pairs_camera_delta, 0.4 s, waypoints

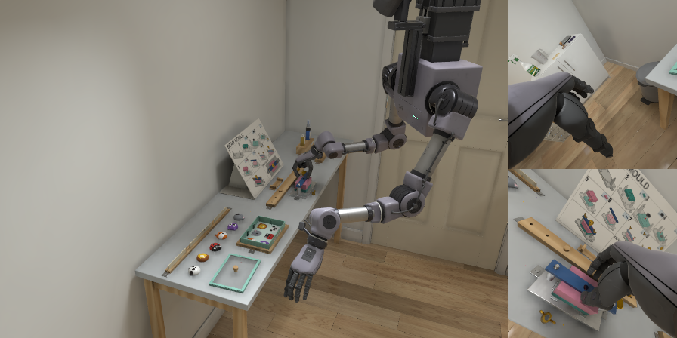R 242 32 2168, 1 90 44, -92 -16 35, 34, tips 15 21 124, 23 71 125, 5 70 125, -11 40 65, -27 38 58. L 146 367 1386, 0 90 43, 65 -33 69, 96, tips 15 12 123, 26 -105 124, 5 -106 125, -16 -106 122, -40 -102 103. Base. Camera 1048, -2 -90 -43

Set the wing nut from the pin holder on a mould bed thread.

R: position x=+0 y=-13 z=-6 rotation rx=+0.0 ry=+0.0 rz=-0.1 grip=-1 thumb thumb_x=+0 thumb_y=+1 thumb_z=+0 index index_x=+0 index_y=+0 index_z=+0 middle middle_x=+0 middle_y=+0 middle_z=+0 ring ring_x=+0 ring_y=+0 ring_z=+0 little little_x=+0 little_y=+0 little_z=+0 | L: position x=+0 y=+0 z=+0 | base forward=+0 left=+0 turn_left=+0.0
